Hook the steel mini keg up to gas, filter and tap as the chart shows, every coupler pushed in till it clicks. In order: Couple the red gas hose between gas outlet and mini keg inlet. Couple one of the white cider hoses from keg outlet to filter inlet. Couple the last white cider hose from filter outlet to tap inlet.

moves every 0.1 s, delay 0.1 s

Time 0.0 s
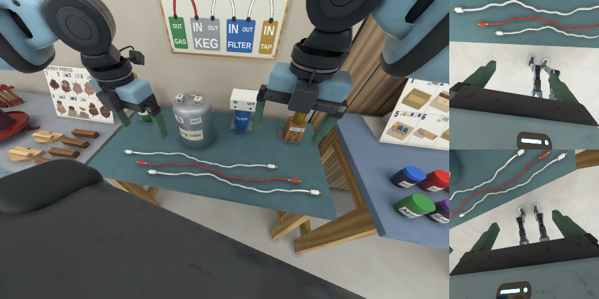C551 R531561305500600500593500463110e594515261 L447571320499600500593501463110e377511288

hold
B501502501
B503506504
B507512507
B510517511
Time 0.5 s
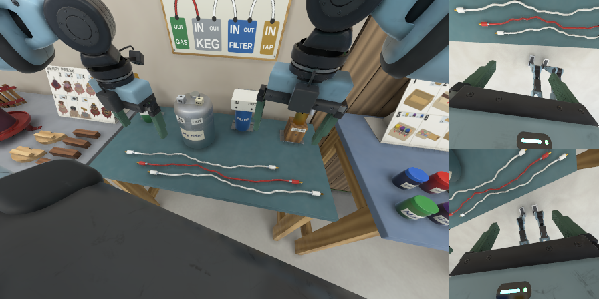C551 R531561305500600500593500463110e594516262 L447570320499600501593501463110e377511288

B513523514
B516528517
B517531519
B519534521
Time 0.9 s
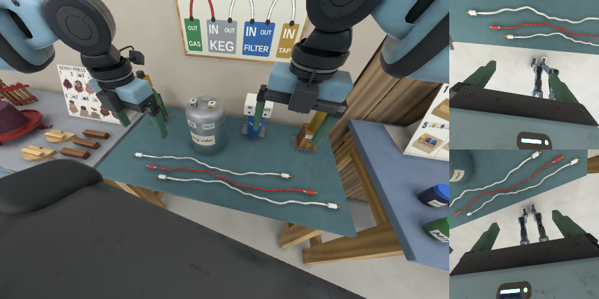C551 R531561305500600500593500463110e594515261 L447571320499600500593501463110e377511288

B520536522
B520535522
B519535521
B518534521
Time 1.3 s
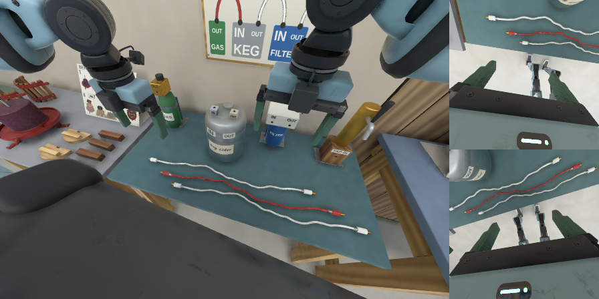C551 R531561305500600500593500463110e594515261 L447571320499600500593501463110e377511287

B517532520
B516528517
B514524514
B511519512
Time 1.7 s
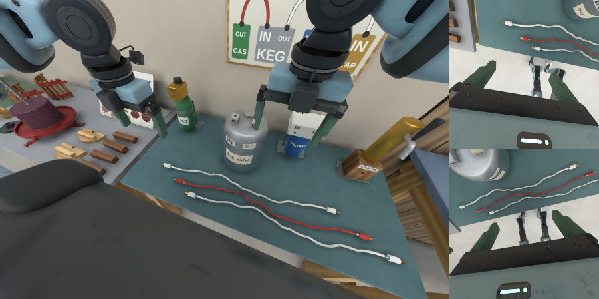C551 R532561305500600500593500463110e595515261 L447571320499600500593501463110e377511287

B508514509
B504508505
hold
hold
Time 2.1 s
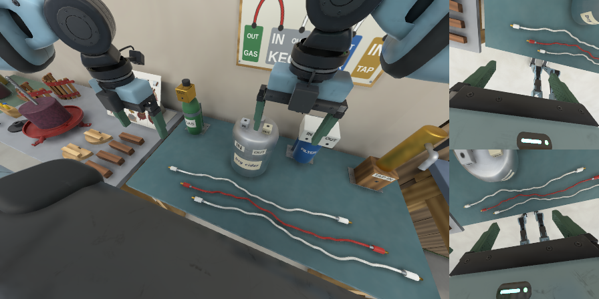C551 R532561305500600500593500463110e595515261 L448571320499600500593501463110e377511287

hold
hold
hold
hold
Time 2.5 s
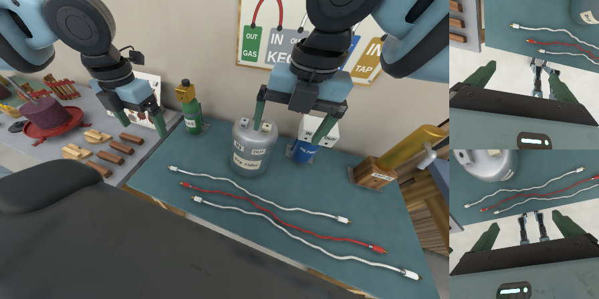C551 R532561305500600500593500463110e594515261 L447571320499600500593501463110e377511287

hold
hold
hold
L499500501500499500500
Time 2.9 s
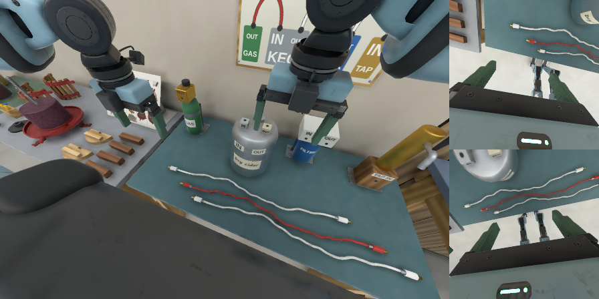C551 R532561305500600500593500463110e594515261 L447571320499600500593501463110e377511288

L497500501500497500500
L495499502501495499500
L493499503501493499500e494503494
L491499503501491499500e493503493
